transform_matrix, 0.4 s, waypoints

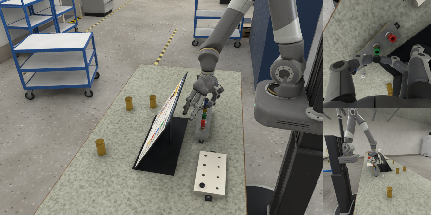R 387 23 126, 0 0 -100, 66 75 0, 17, tips 0 -22 158, 30 103 174, 0 18 160, -30 95 176. Base. Camera 232 1167 854, 26 -80 -54, -95 -30 -2
matrix: -0.754 0.657 0.000 0.387 0.657 0.754 0.005 0.023 0.003 0.003 -1.000 0.126; gripper: 0.017; thumb: 0.000 -0.022 0.158; index: 0.030 0.103 0.174; middle: 0.000 0.018 0.160; ring: -0.030 0.095 0.176
base: 0.000 0.000 0.000

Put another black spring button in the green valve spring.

matrix: -0.754 0.657 0.002 0.386 0.657 0.754 0.003 0.023 0.000 0.003 -1.000 0.121; gripper: 0.003; thumb: 0.000 -0.018 0.156; index: 0.030 0.108 0.170; middle: 0.000 0.012 0.157
